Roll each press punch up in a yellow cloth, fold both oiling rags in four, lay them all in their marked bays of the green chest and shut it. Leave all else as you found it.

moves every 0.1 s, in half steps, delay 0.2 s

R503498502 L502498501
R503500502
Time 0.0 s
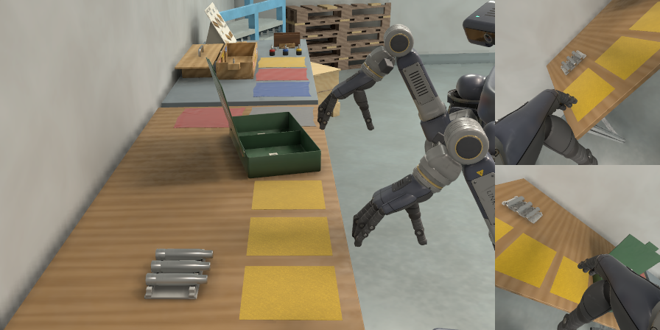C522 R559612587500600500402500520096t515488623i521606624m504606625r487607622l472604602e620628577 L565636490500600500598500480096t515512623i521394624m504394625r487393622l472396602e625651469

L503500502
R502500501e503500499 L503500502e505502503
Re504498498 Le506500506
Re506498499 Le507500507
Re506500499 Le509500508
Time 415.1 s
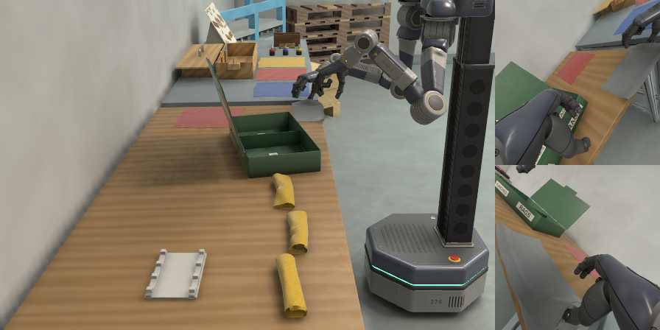C522 R553665836457585469432447449065t515507625i524587625m506587625r490540566l479539559e662662853 L569635743492600504588509453045t515483624i524423626m507423626r490460566l479461560e645638700

hold
R503498499500496500500
R503496499500492500500
R503496499497488501500
R504496498497482501500
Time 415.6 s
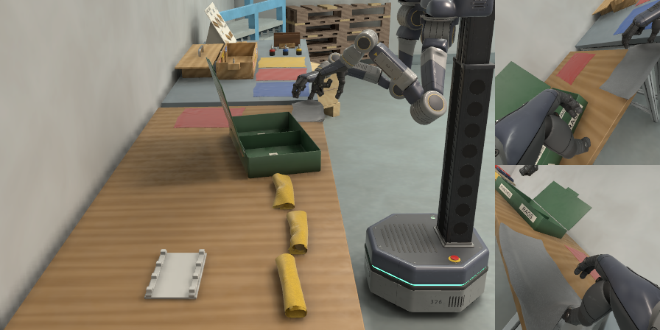C522 R554665835458585467434447447065t515507625i524587625m507587625r490540566l479539559e660662853 L569635743492600504588509453045t515483624i524423626m507423626r490460566l479461560e645638700

R505496496499478502500
R505494496499474502500
R507496497500472500500e456488494
R505496496500470500500
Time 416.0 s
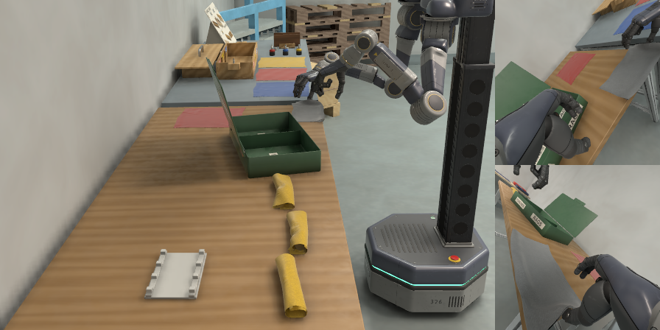C522 R554664834463584460444446438065t515507625i524587625m506587625r490540566l479539559e654660853 L569635743492600504588509453045t515483624i524423626m507423626r490460566l479461560e645638700

R506498494497470501500
R508498496497470501500
R508498496500470500500
R507498497500470500500
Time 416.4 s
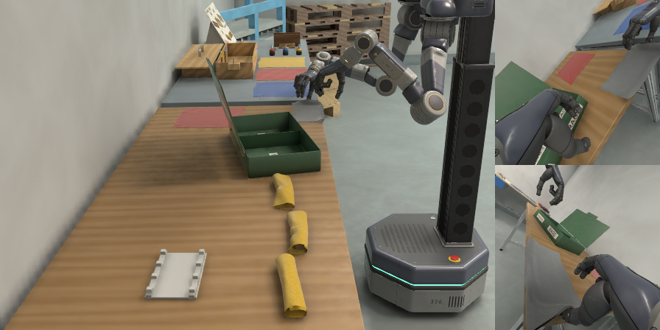C522 R556664833473583452459445427065t515507625i524587625m506587625r490540566l479539559e645658853 L569635743492600504588509453045t515483624i524423626m507423626r490460566l479461560e646638700

R507498497500472500500
R507496497498474499500
R507496497498476499500
R506498499499480502500
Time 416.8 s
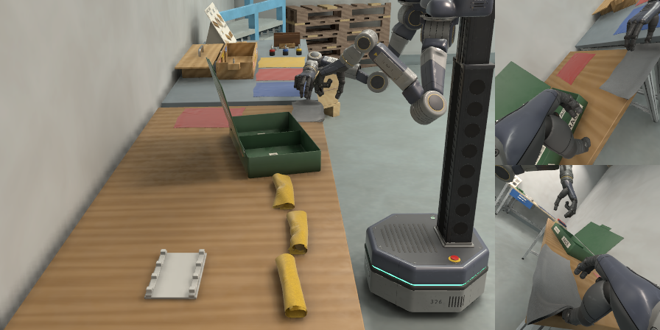C522 R557663832484583447476445420065t515507625i524587625m506587625r490540566l479539559e637654854 L569635743492600504588509453045t515483624i524423626m507423626r490460566l479461560e646638700

R504498498499484502500
R504498498500486500500
R503498499500490500500
R504500501500494500500
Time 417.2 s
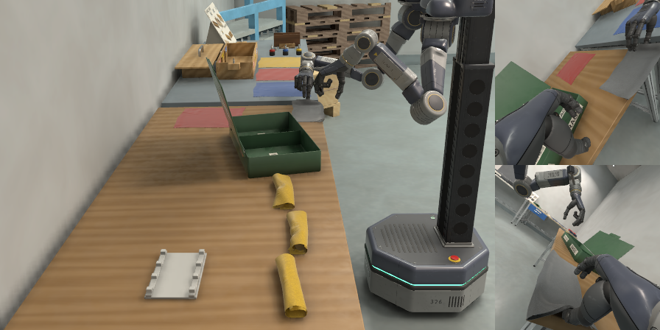C522 R558663831491583445487444418065t515507625i524587625m506587625r490540566l479539559e632651856 L569635743492600504588509453045t515483624i524423626m507423626r490460566l479461560e646638700

R503500499500496500500
hold
hold
hold
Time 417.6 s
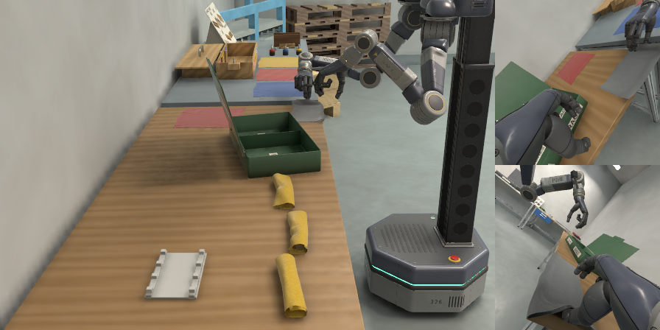C522 R558663831493583444490444418065t515507625i524587625m506587625r490540566l479539559e630651856 L569635743492600504588509453045t515483624i524423626m507423626r490460566l479461560e646638700

R504500505t500505500i500494500m500495500
R503502509
R503504509t500505500i500494500m500495500
R503506509497500501500t500504500i500495500m500495500
R503506509t500504500i500495500m500495500
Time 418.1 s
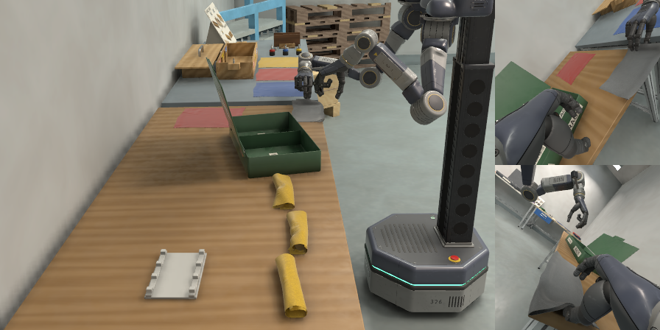C522 R559664832493583444490444418055t515511625i524581625m506582625r490540566l479539559e631651857 L569635743492600504588509453045t515483624i524423626m507423626r490460566l479461560e646638700

R502504511t500504500i500495500m500495500
R503504509t500504500i500496500m500495500
R503504509t500504500i500496500m500495500
R503504509497500501500t500504500i500496500m500495500
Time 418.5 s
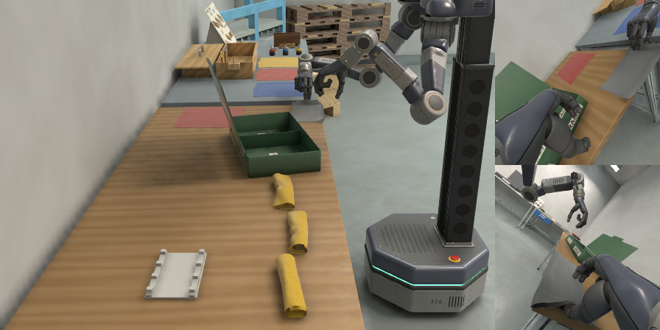C522 R559665834493582443490443418045t515516625i524575625m506576625r490540566l479539559e631651858 L569635743492600504588509453045t515483624i524423626m507423626r490460566l479461560e646638700

R503504509t500504500i500496500m500495500
R503504509t500505500i500496500m500495500
R503504509t500505500i500496500m500495500
R503504509t500505500i500496500m500495500
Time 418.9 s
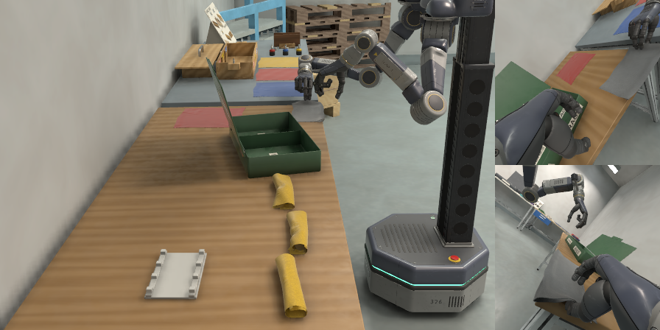C522 R559666836493581442490442419034t515521625i524570625m506569625r490540566l479539559e631651858 L569635743492600504588509453045t515483624i524423626m507423626r490460566l479461560e646638700

R503504509497500501500t500505500i500496500m500495500
R503502507t500505500i500496500m500495500
Rt500505500i500496500m500495500
Rt500505500i500496500m500495500
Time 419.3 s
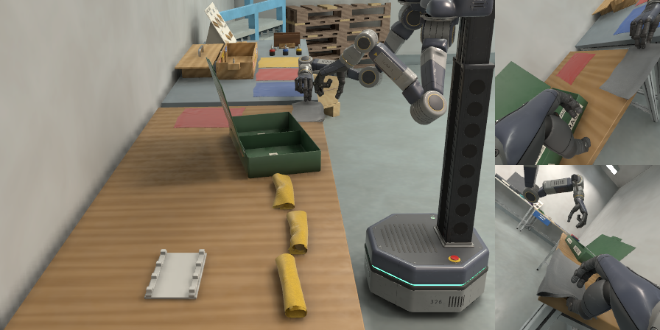C522 R559667837493581441490441420022t515527625i524565625m506563625r490540566l479539559e631651859 L569635743492600504588509453045t515483624i524423626m507423626r490460566l479461560e646638700

Rt500505500i500496500m500495500 L503498499
Rt500505500i500496500m500495500
Rt500506500i500496500m500495500
Rt500506500i500496500m500495500
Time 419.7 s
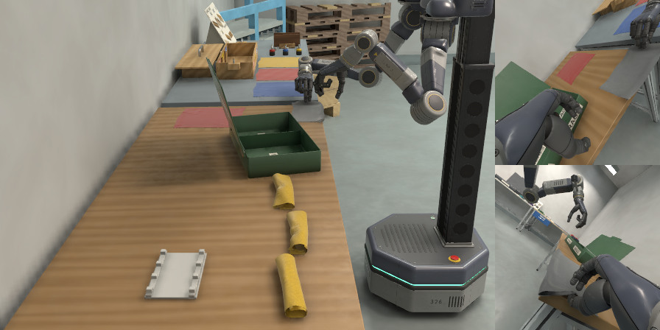C522 R559667837493581441490441420010t515533625i524560625m506557626r490540566l479539559e631651859 L569635743492600504588509453045t515483624i524423626m507423626r490460566l479461560e646638700

Rt500506500i500495500m500494500
Rt500506500i500495500m500494500
Rt500507499i500495500m500494499
Rt500508499i500494500
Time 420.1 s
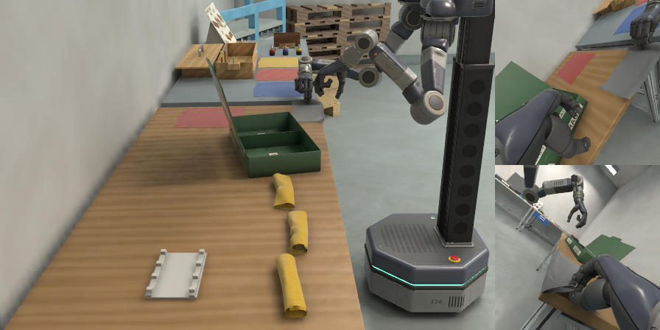C522 R559667837493581441490441420001t515537626i524555626m507552627r490540566l479539559e631651859 L569635743492600504588509453045t515483624i524423626m507423626r490460566l479461560e646638700

Rt500504499i499493499m499496498
R502498501t500509497i499495498m499494497
R501494498503500499500t501523491i497490496m498487493r500500498l500500498
R501488496506500499500t504536484i496487494m497482490r500500497
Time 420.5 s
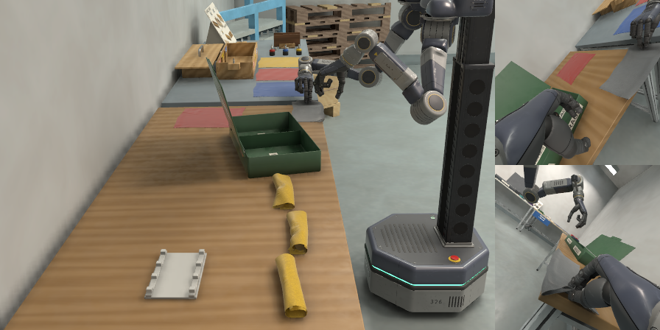C522 R559667837493581441490441420000t515536626i524550626m507551627r490540566l479539559e630650859 L569635743492600504588509453045t515483624i524423626m507423626r490460566l479461560e646638700

R502482494506500499500t505541480i495486493m497480488l501500497
R503478492507498500500r500500497
R502474489509498501500t505541480r500500497l501501498
R502470487510498499500r500500497l500500498
